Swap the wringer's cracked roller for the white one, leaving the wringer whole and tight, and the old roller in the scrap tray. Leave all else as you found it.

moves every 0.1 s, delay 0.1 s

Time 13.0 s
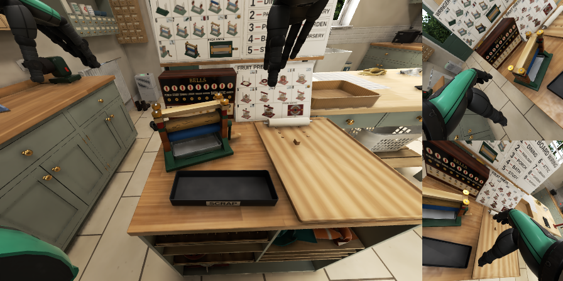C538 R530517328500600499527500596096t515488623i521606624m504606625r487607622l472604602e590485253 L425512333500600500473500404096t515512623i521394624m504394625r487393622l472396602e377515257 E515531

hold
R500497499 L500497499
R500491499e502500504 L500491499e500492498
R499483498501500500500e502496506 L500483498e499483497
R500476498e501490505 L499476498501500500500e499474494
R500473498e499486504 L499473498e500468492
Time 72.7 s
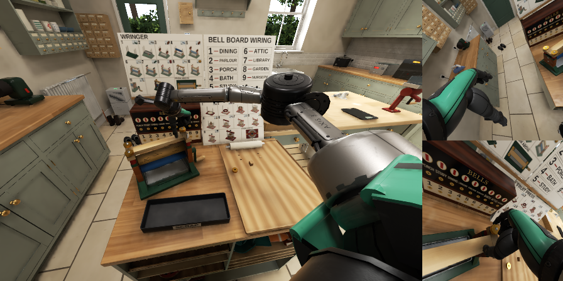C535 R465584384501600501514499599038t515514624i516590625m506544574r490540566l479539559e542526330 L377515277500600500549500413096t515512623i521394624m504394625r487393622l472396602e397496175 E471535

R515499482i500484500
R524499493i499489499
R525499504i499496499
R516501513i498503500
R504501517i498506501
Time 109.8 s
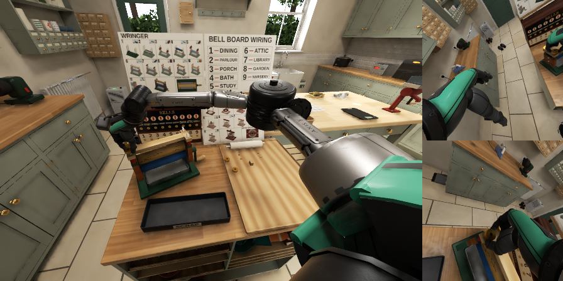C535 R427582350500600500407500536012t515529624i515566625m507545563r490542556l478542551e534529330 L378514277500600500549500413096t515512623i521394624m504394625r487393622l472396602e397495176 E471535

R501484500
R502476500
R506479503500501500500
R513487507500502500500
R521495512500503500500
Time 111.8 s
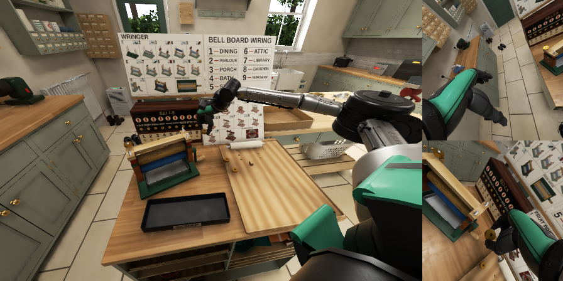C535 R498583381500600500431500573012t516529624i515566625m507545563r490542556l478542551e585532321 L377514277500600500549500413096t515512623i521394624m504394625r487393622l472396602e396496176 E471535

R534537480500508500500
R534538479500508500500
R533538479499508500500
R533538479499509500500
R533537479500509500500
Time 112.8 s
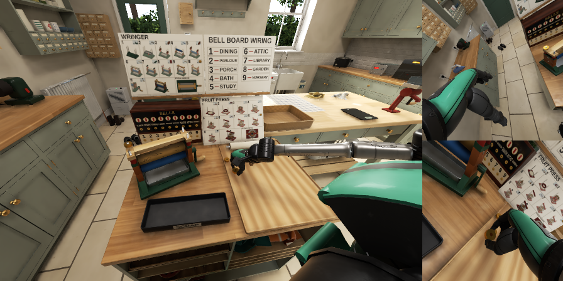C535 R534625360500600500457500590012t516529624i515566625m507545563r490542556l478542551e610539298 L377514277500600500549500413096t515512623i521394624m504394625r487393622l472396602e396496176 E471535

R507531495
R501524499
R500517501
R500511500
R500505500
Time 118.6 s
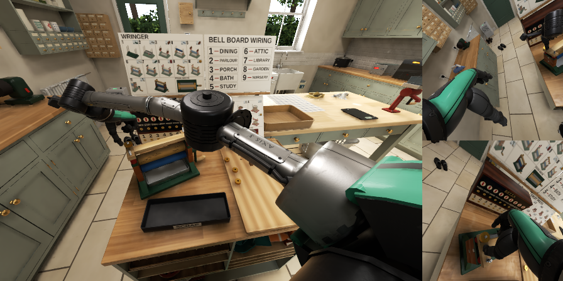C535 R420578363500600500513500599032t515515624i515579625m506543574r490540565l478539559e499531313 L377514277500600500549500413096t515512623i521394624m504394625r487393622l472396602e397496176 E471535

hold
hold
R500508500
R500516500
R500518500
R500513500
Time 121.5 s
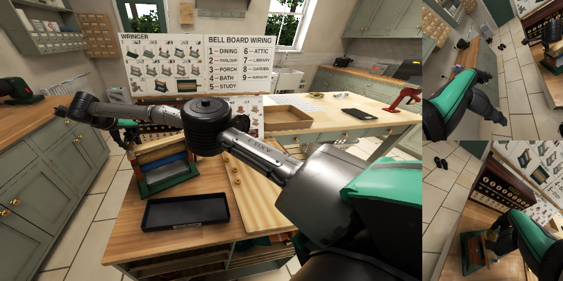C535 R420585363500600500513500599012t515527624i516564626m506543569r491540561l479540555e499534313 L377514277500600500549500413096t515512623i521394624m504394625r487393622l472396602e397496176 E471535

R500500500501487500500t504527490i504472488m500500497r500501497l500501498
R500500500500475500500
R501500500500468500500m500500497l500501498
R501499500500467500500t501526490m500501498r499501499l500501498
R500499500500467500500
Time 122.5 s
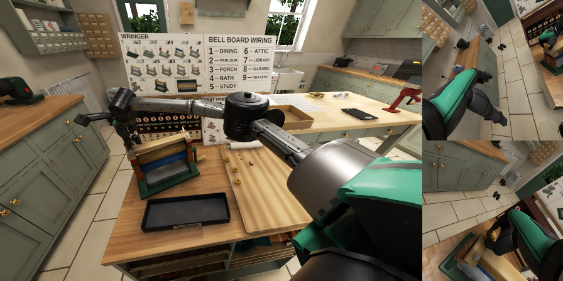C535 R420585363500600501427500568012t518528624i515565625m506545563r490542556l478542551e521535326 L377514277500600500549500413096t515512623i521394624m504394625r487393622l472396602e397496176 E471535

R501499499
hold
Rt499519494i504478492
Rt499507498i501492498
Rt500499500i500501500
Rt500499500i500501500
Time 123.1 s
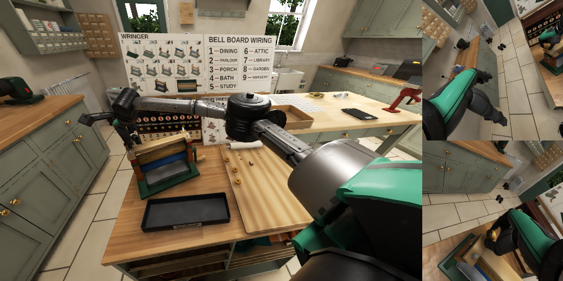C535 R420585363500600500426499568013t517528624i515566626m506545562r490543556l478542551e522536326 L377514277500600500549500413096t515512623i521394624m504394625r487393622l472396602e397496176 E471535

Rt500498500i500501500
Rt500497500i500501500
Rt500494500i500504499m500499502r500499501l500499501
Rt499490500i501511499m500498506r500499502
Rt498490500i500511499m500498507r500498506l501498505
Ri500508500m500499507r500499504l501499504
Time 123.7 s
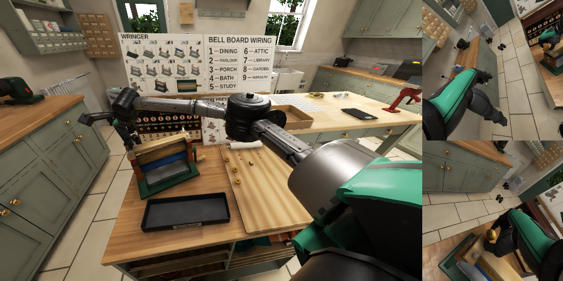C535 R420585363500600500427500568025t517519624i515575625m506544566r490542557l478541552e521535327 L377514277500600500549500413096t515512623i521394624m504394625r487393622l472396602e397496176 E471535

Ri500502500m500500506r500498507
Rr500499505l501499503
hold
Rm500500501r500500502l500499503
R500499500500503500500m500500501
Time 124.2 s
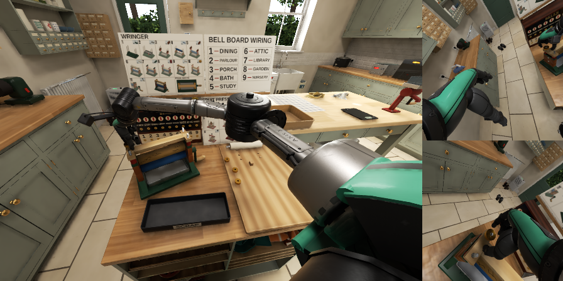C535 R420585363500600500427500568032t515514624i515579625m506543573r490540565l479539557e521535326 L377514277500600500549500413096t515512623i521394624m504394625r487393622l472396602e397496176 E471535

R500499500500517500500
R500500500500532500500l500501501
R500500499500540500500
R499499500500541500500
R499499500500542500500
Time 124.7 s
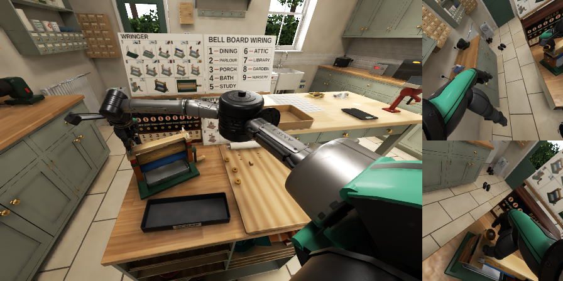C535 R420585363499600500464500593032t515514624i515579625m506543574r490540566l478539559e512533322 L377514277500600500549500413096t515512623i521394624m504394625r487393622l472396602e397496176 E471535

R500500500500539499500
R501499500501525499500
R501498498501510499500
R500498492
R498499484
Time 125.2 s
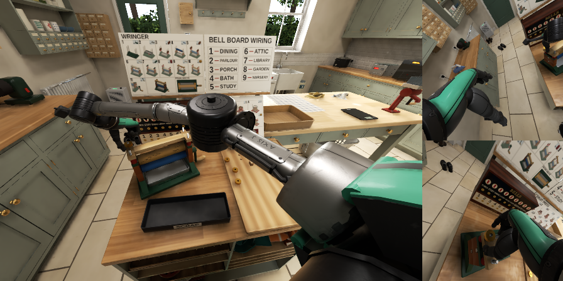C535 R420584362500600501508499600032t515514624i515579625m506543574r490540566l478539559e501533315 L377514277500600500549500413096t515512623i521394624m504394625r487393622l472396602e397496176 E471535

R492500484
R486500487
R487500484499500500500
R493500481i501492500
R505500480i500488500
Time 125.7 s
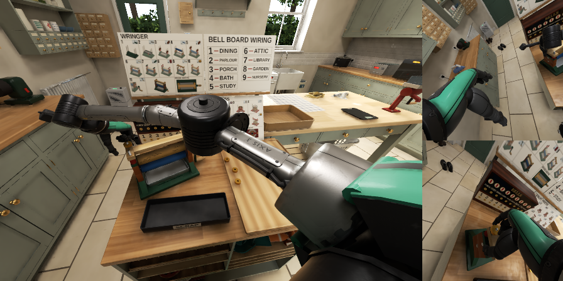C535 R416584356500600501509499600037t515514624i515588625m506543574r490540566l478539559e498533311 L377514277500600500549500413096t515512623i521394624m504394625r487393622l472396602e397496176 E471535

R516499483i499485500
R524499495i497487500
R525499507e523503516
R516500515i499502500e513503509
R505501517i500505500
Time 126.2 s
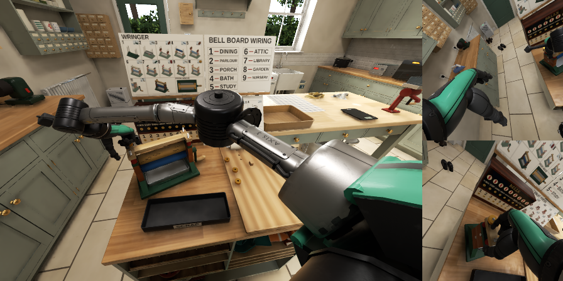C535 R423584352500600501508499600029t515514624i515573625m506543574r490540566l478539559e506533319 L377514277500600500549500413096t515512623i521394624m504394625r487393622l472396602e396496176 E471535

R492500515i500506500
R483501508
R478499501i501502500
R479499494
R485500487i502494500
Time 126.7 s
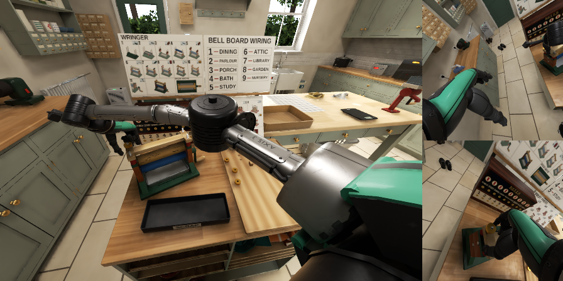C535 R418584357501600500509500600036t515514624i514586625m506543574r490540566l478539560e498534312 L377515277500600500549500413096t515512623i521394624m504394625r487393622l472396602e396496176 E471535

R493500482i502490500
R504499480i501487500
R515499483i500485500
R524499494i499488500
R526499506i498496500
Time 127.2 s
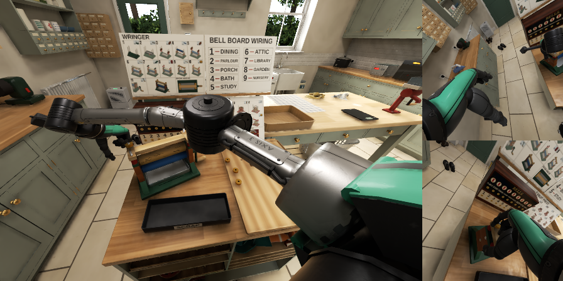C535 R419584350500600501508499600030t515514624i517575625m506543574r490540566l478539559e504533317 L377515277500600500549500413096t515512623i521394624m504394625r487393622l472396602e397496176 E471535

R517500514i498500500
R505500517i498505500
R491500514i499506500
R482500508i500506500
R478499501i501503500
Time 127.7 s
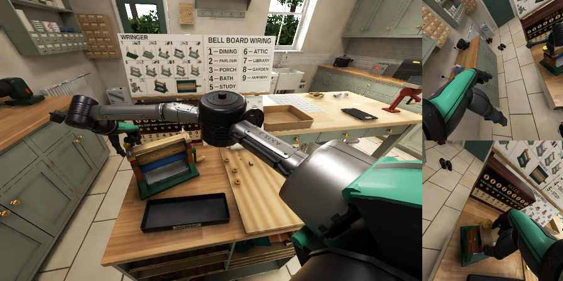C535 R422584357501600500509500600032t515514624i514579625m506543574r490540566l478539560e503533316 L377515277500600500549500413096t515512623i521394624m504394625r487393622l472396602e396496176 E471535

R479499494
R485500487
R493500481i502491500
R504500480i501488500
R515500483i500485500
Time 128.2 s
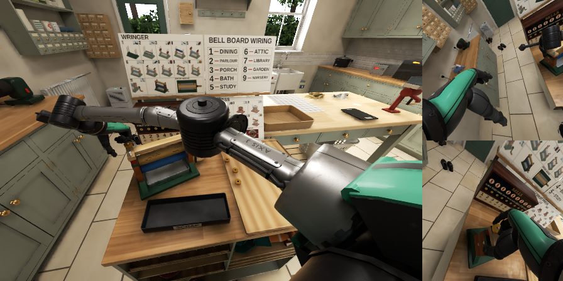C535 R415584353500600500508499600037t515514624i517588625m506543574r490540566l478539560e499533312 L377515277500600500549500413096t515512623i521394624m504394625r487393622l472396602e397496176 E471535

R524499494i498488500
R526499506
R517499514i498500500
R505500517i498504500
R492500514i499506500
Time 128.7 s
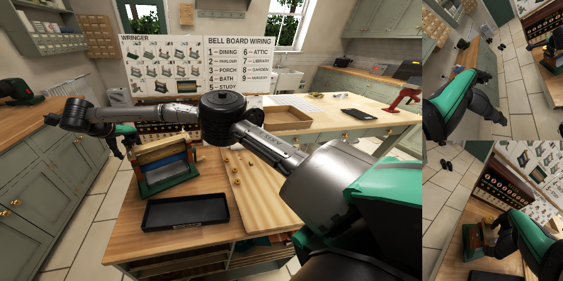C535 R423584354500600501508499600029t515514624i516573625m506543574r490540566l478539560e506532319 L377515277500600500549500413096t515512623i521394624m504394625r487393622l472396602e396496176 E471535

R484500509500500500500
R486499503i501505500
R492500499
hold
Ri503495500
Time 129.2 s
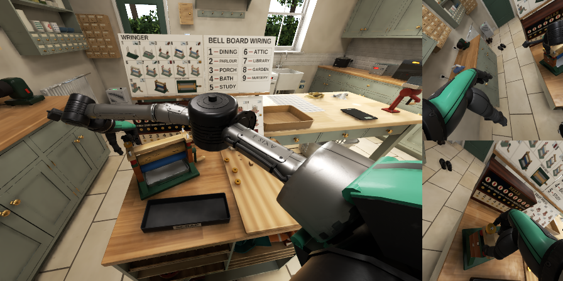C535 R420584358500600500509500600035t515514624i514584625m506543574r490540566l478539560e502533315 L377515277500600500549500413096t515512623i521394624m504394625r487393622l472396602e396496176 E471535

R497500497i503494500
R491500495i503493500
R484500492i502492500
R486500486i501490500
R493500481i500489500
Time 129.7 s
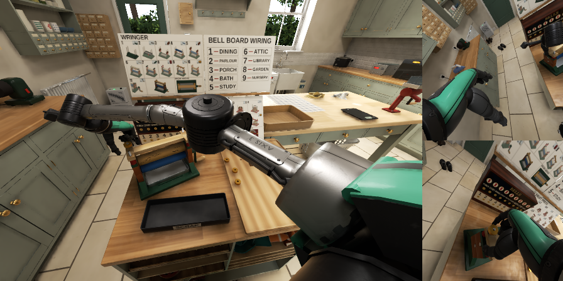C535 R417584357500600500509500600035t515514624i516585625m506543574r490540566l478539560e498533312 L377515277500600500549500413096t515512623i521394624m504394625r487393622l472396602e396496176 E471535

R505500480i499488500
R516499484i499489500
R524499495e523501519
R523499506i499501500
R514500514i499505500
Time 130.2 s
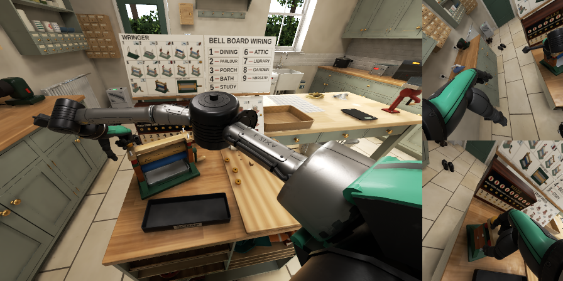C535 R421584351500600501508499600029t515514624i516572625m506543574r490540566l478539560e506532319 L377514277500600500549500413096t515512623i521394624m504394625r487393622l472396602e396496176 E471535

R504499517i499508500
R492500513i499506500
R483500509i500507500
R478500502i501504500
R478500495
